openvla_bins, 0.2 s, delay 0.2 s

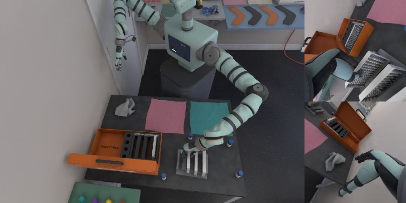R -188 -239 1108, 8 59 81, -32 78 -54, 81, tips 13 -10 103, 18 89 104, 3 90 105. L 186 276 894, 8 78 62, 98 6 -20, 9, tips 12 -27 104, 17 -49 105, 4 -49 105. Base. Camera 1010, -8 -59 -80

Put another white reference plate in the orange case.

128 128 128 128 128 128 255 128 128 128 128 128 128 128 128 128 128 128 128 128 128 128 0 128 128 128 128 128 128 128 128 128 128 128 128
